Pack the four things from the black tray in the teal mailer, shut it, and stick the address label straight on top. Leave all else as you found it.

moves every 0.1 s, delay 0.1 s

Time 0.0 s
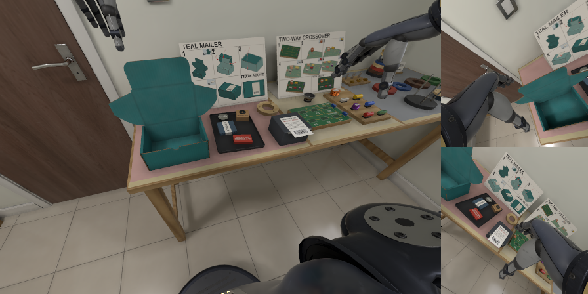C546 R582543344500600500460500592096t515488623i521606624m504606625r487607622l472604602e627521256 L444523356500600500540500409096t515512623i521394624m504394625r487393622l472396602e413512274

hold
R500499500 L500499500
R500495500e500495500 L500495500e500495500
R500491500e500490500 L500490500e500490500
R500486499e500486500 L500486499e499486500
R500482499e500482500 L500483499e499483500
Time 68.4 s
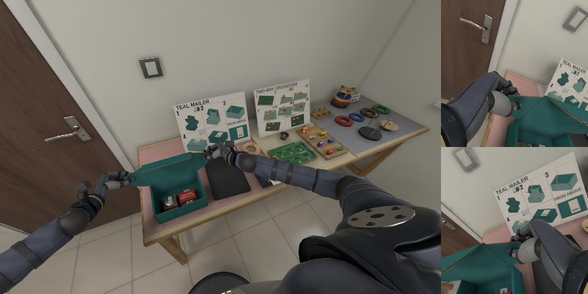C546 R483637368413550503503500600002t515536624i521552625m504555625r487560622l473553609e594603305 L412637338560550562572500431005t515465624i521445626m504445626r488441622l472447609e375591219

R501500493500505500500t501513496 L504500495500494500500t500493498i500502498m500503499r500501499
R502500488500511500500i499495498m500494498r500498499l499499500 L508500490500489500500t501488497i500503498m500505499r500502499
R502500484500513500500t501512496 L510500487500487500500t501485495i499505497m500505498l501503500
R501500484500514500500l500499500 L510500487501487500500t501487496i499506498
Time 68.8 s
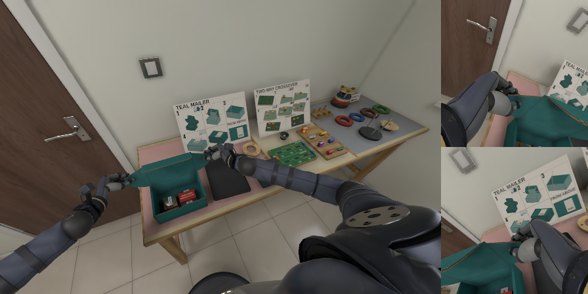C546 R484637365414550511513500599000t515539624i520552624m504555626r487559621l472551609e593610298 L413637336553551568579500439000t515462624i521448624m504445626r487441622l472447609e377596216

R499500485500514500500m501494497e488523478 L511500490501487500500m500506497r500503499
R497500486500514500500t502511496m501493497e485521479 L512500492500486499500t502489496l500501500
R496500486500514501500e481522479 L514500494500486499500i500507497
R494500486500514501500e478522479 L515500494500487499500r501503499
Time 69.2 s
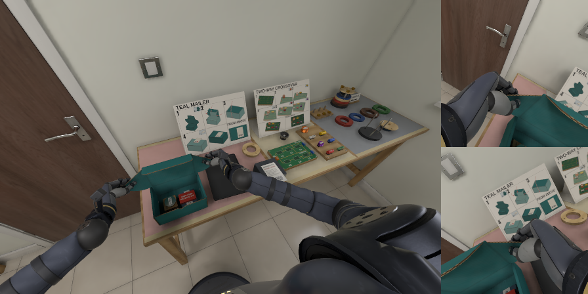C546 R484637360418551528533500595000t514540623i520552625m504555626r487559621l472550609e588619289 L416637331538550578590500456000t515461624i520448625m503445626r487442621l473450609e382603215

R492500486500513501500 L517499495500487499500
R490500486500513501500 L517499497501487500500e520520513
R489500486500513500500 L519500499501487500500i499509497m501507497l500497501e522521515
R487499486500513500500 L520500499501487500500m501508497
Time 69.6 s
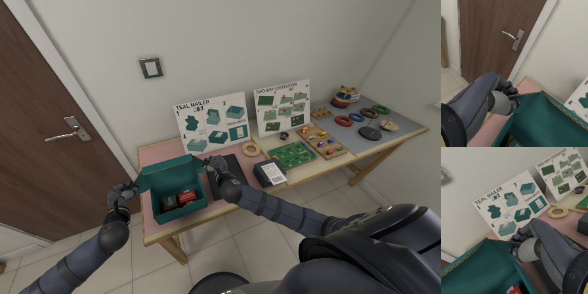C546 R482637355425550544551500586000t515540623i520554625m504554626r488558621l472550609e577627281 L421637329521550584597501475000t515460623i521447625m503445626r488443621l473453608e390611220

R486500487500513500500 L520500500500488499500
R486500487500512501500 L520500501500489499500i499509496
R484500488500509501500t499511496i500493498m500496498 L520500504501491500500
R483501489500506500500 L519501505501494500500m501505497l500499500
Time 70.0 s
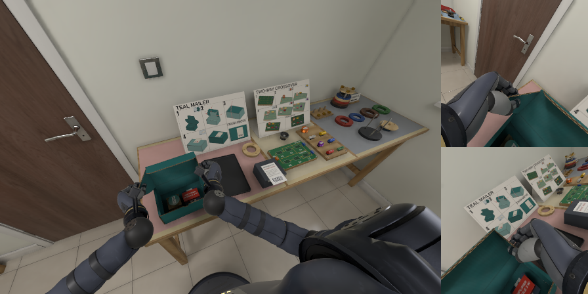C546 R478637350435550557566500575000t517539624i520555625m504553625r488558621l473550609e563632274 L428637329506550586600500493000t515461624i520447625m504448625r488444621l472450609e401619226

R490506488501503501500e490503493 L514506499501497500500i500508497m500502499e512507506
R498511485502500502500t497510496 L511511491503499500500i500508497
R502516484502498503500 L510515487504501499500t499489496
R502518485502498504500 L509517487504502499500e506508482
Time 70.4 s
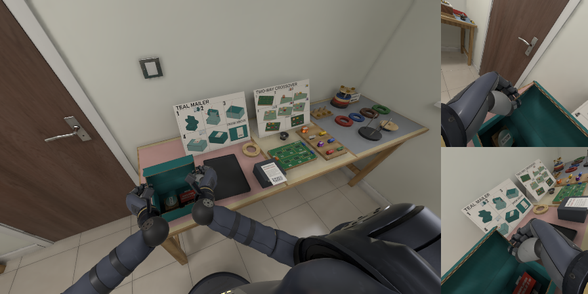C546 R476639345438547562570499571001t516539623i521557626m503554626r488558621l473550609e563633270 L432639327501547588600501499000t517461624i521445625m504448625r488444621l472450609e405622225

R502520487502498504500 L506520489504502499500e510510478
R502522489503498504500 L505521491504501499500e514511477
R503522491503498503500 L504522492504501500500e515509477
R503521493502498503500 L503521493504501500500e514508479
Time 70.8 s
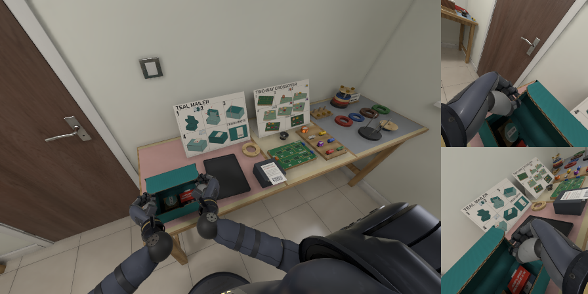C546 R478646340435540564570500572001t515539623i521557626m503553626r488558621l473550609e567633266 L434646322501541591600500498000t516461624i521445625m504447625r488444621l472450609e410626216

R501514495501499502500i500490496m501495497 L502514496503501499500e508505487
Le502502495
hold
Ri499492497
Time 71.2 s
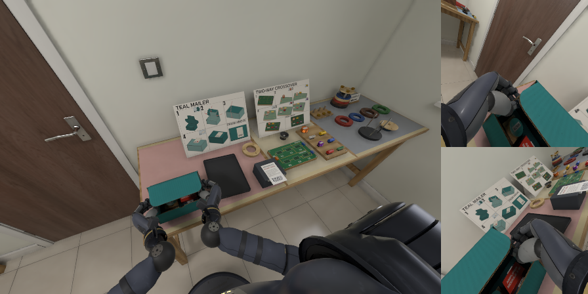C546 R480650339434537565570500572001t514538624i522556626m504553625r488558621l473550609e569633264 L435650320502537593600500498000t516462624i521446625m504447625r488444621l472450609e412627212

Rt499510497i499493498m500496498
Rt500504499i499497499m500498499
Rt500499500i501500500m500501500
Rt500498500i500501500m500502500r500502500l500502500 Lt499489497i499510497m501504498
Rt500497500i500503500m500503500r500504500l500504500
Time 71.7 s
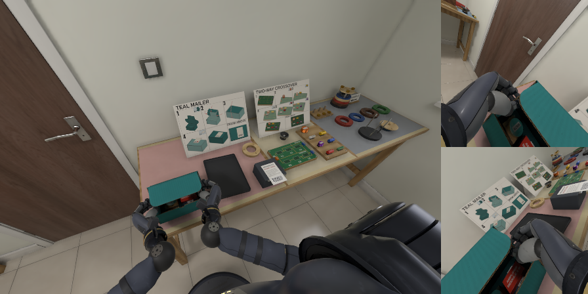C546 R479650338433537565570500572004t515537624i522557626m504554625r488558621l473551609e569633264 L435650320502537593600500498000t515462624i521446625m504447625r488444621l472450609e412627212

R499501501500499500500t500496500i500504500m500504500r500505500l500505500
R499501501t500491500i500509499m500511500r500509500l500514500
Rt500493500i499509499m500510500r500506501l500513500
Ri499508499r500503501
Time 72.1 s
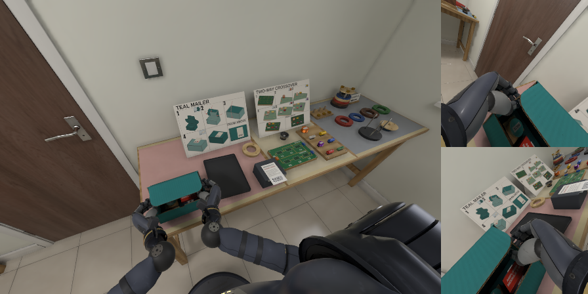C546 R479650338433537564569500572020t514529624i522566625m504564625r488566621l472563609e569633264 L435650320502537593600500498000t515462624i520446626m504448625r488444621l472450609e412627212

Ri499504499m500503500l500506500
Ri499500500 L501502501i500510495m500503498
R504500494i500498500
R510498485t501499501i500497501
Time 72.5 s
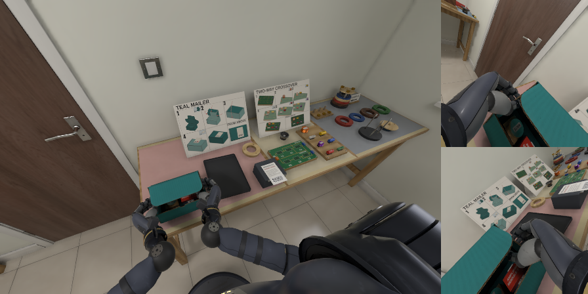C546 R480650337433537564569500572025t514528624i521569625m504567625r488566622l472569609e570633263 L435650320502537593600500498000t515462624i521447625m504448625r488444621l472450609e413627212

R519494483499496496500
R527488489497491490500e540486506
R531483501494485483500r500501500e549478523
R531480512493480479500e551470538
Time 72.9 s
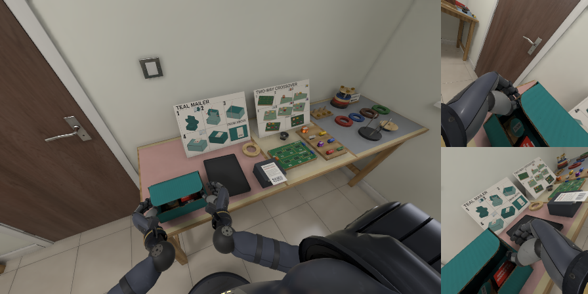C546 R490646333432550553559495580025t515527625i521567625m504567625r488566622l472569609e585627266 L435650320502537593600500498000t515462624i522446625m504448625r488444621l472450609e412627212

R522478521493478477500e541467551
R510479527492477476500e523467559
R494482533492477475500e502472563
R480484537492477475500e482477565
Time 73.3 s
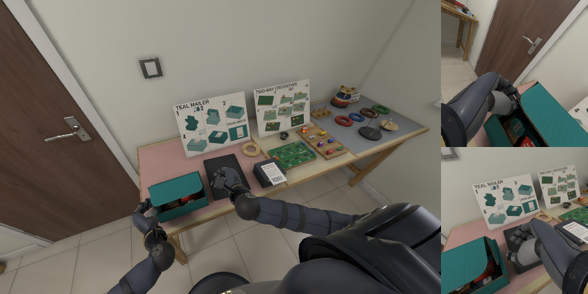C546 R495639342441577525526489596025t515527625i521567625m504567625r488567622l472569609e595614289 L435650320502537593600500498000t515462624i522446625m504447625r488444621l472450609e412627212

R473486539492478475500e467479563
R469487539491478475500e458478559
R463491534492478476500
R456496527492478477500
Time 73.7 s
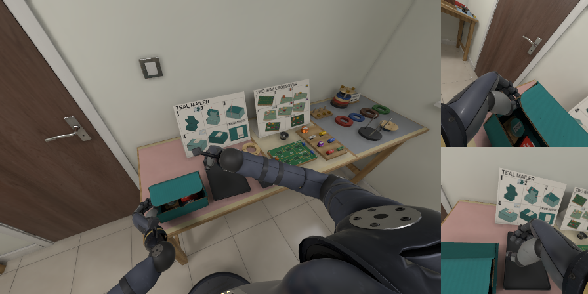C546 R483635357469595500492498600025t515527625i521567625m504567625r488567622l472569609e577606314 L435650320502537593600500498000t515462624i522446625m504448625r488444621l472450609e412627212

R450504514493480480500
R448511502495484483500
R448517494496487486500
R449518491497489488500
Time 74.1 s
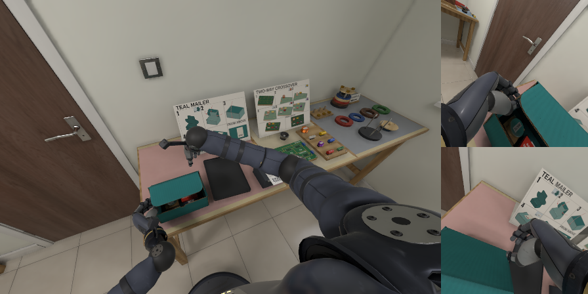C546 R462639359497599486468512594025t515527625i521567625m504567625r488567622l472569609e550601324 L435650320502537593600500498000t515462624i522446625m504448625r488444621l472450609e413627212

R457518487498492492500e452495499
R468517484499496496500e468499495
R483512488500499499500 Lt500488495m500502499
R494505495
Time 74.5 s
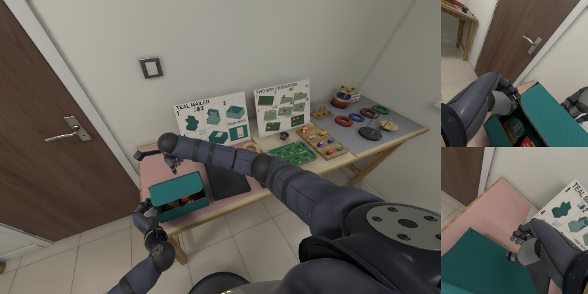C546 R448645354507598484462518591025t515527625i521567625m504567625r488567622l472569609e534600322 L435650320502537593600500498000t515462624i522447625m504448625r488444621l472450609e413627212

hold
R500500500
hold
hold
R503502499 Lt500492498i499507498m500501500
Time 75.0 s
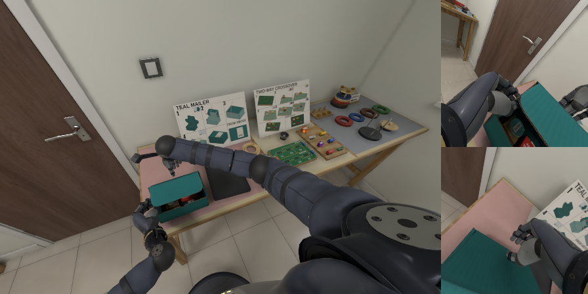C546 R448646353506599484462517591025t515527625i521567625m504567625r488567622l472569609e534600322 L435650320502537593600500498000t515462624i522447625m504448625r488444621l472450609e413627212

R505504498 Lt500498500i500502500
R504504497 Lt500501500i500499500m500499500r500499500l500499500
R502503497 Lt500502500i500498500m500497500r500497500l500497500
R501502498 Lt500503499i500496499m500496499r500496500l500496500
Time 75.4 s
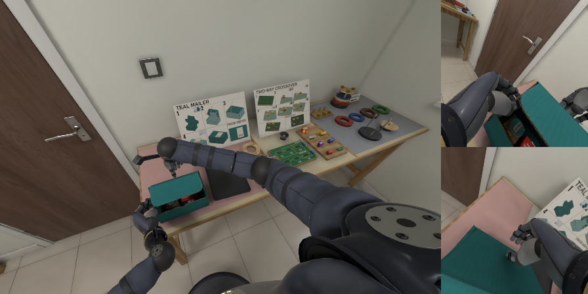C546 R449647352506599484462517591025t515527625i521567625m504567625r488567622l472569609e535601322 L435651320502537593600500498002t516463624i522445625m504447625r488444621l472449609e412627212

R501502499 Lt500505500i500494500m500493500r500494500l500493500
Li500494500m500493500r500496501l500491500
R501501499t499499500 Lm500495501
Li499498500l500493500
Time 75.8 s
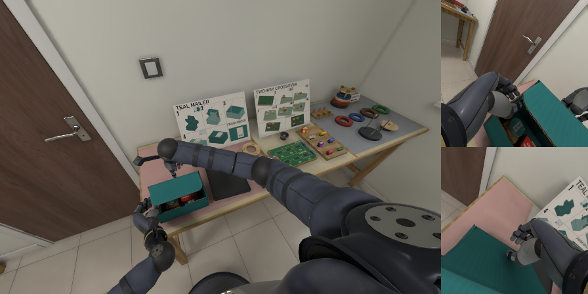C546 R450647352506599484462517591023t516529624i521567625m504567625r488567622l472569609e536602321 L435651320503537593600500497014t515468624i522438625m504439625r488438621l472440609e412627212

R501501499t499498500 L501500498
Rt499497500 L503499489
L506497479499501502500
Rt499496500 L509493471497505507500r500499500
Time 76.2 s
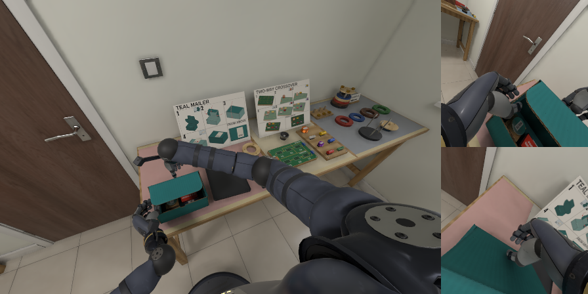C546 R450648352506598484462517591022t516529624i521567625m504567625r488567622l472569609e536602321 L436650315503538592600501497016t516469624i521438625m504438625r488438622l472436609e412627208

L511490467494509512500t499500500
Rt499496501 L511487467490513519500e478487482
L513484470488516524500e475484488
Rt499496501 L514482477487518526500e477485493
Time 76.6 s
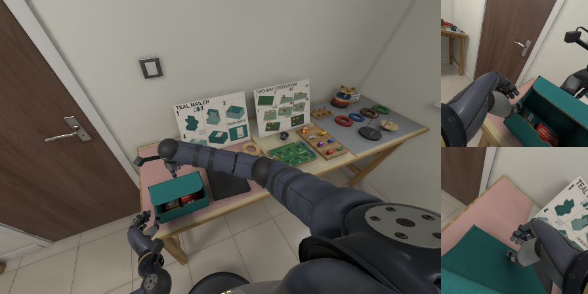C546 R450647352506599484462517591024t515528624i521567625m504567625r488567622l472569609e536602321 L441645301507552585594524477016t515469624i521438625m504438625r488437622l472436609e404622201

R500501499 L516481485486518526500e482488499
L519481496486518526500e488493510
L522481505487518526500e494498520
L524481512487518526500e498501528
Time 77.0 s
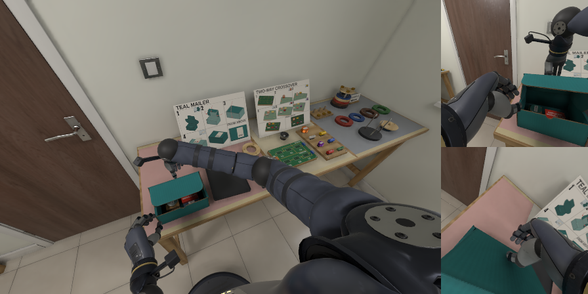C546 R450648352506599484462517591025t515526624i521567625m504567625r488567622l472569609e536602321 L448639298505568573574546451016t515469624i521438625m504438625r488437622l472436609e399619202

L525481516486518526500e502502535
L525483521486518525500e506503544
R501501499t500499500 L525485528487517524500e510502550
L522491535491513519500e513501550
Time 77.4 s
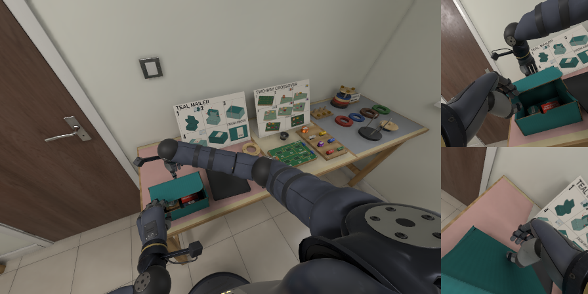C546 R450647352506599484462517591025t515527624i521567625m504567625r488567622l472569609e536602321 L459631307492583556533555423016t515469624i521438625m504438625r488437622l472436609e401620222

Rt500499501 L517496538494508512500e514498543
L509499525497504506500
L503499509
Lt501499500
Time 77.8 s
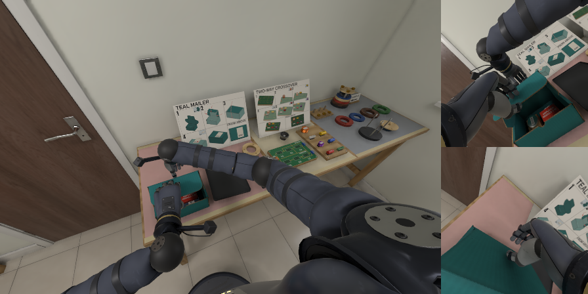C546 R450648351506599484462517591023t515529624i521567625m504567625r488567622l472569609e536602321 L464630317486585551520553418017t514470624i521438625m504438625r488437622l472436609e405620234

hold
Rt500495500
Lt501499500
R501501499t501494501 L500501501
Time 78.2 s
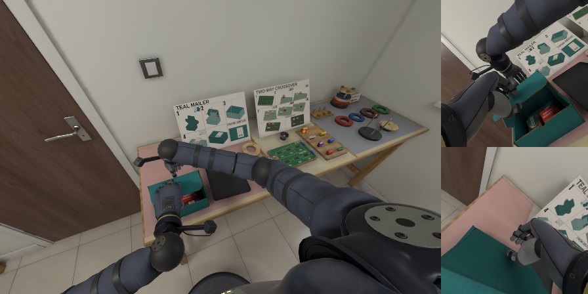C546 R450648351506599484462517591023t515529624i521567625m504567625r488567622l472569609e536602321 L464630317487585552521553418016t515469625i521438625m504438625r488437622l472436609e405620234

R501500497 L499504503502500501500
R501500496500499500500 L499511504506499501500t501498500
R501501497t500493501 L500521501509499502500
R501503497t500491501 L500526500511500503500t501497499
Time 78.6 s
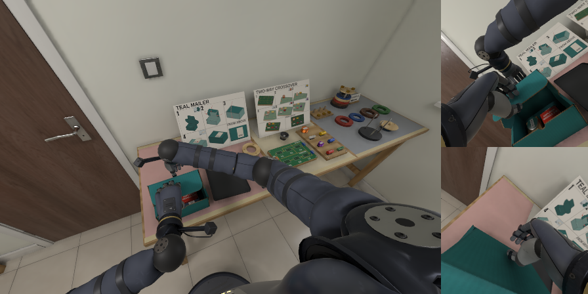C546 R450648351506599484462517591021t516531624i521567625m504567625r488567622l472569609e537602321 L463635318485580558520560422017t515470625i521438625m504438625r488437622l472436609e405621231

R501503497 L500524502512500503500t501497499e501504490
R501503497t499490502 L499520504511500502500m500499500
L498516505510500502500t500499500
R501502497t499490502 L498514505510500503500t500501500m500497501
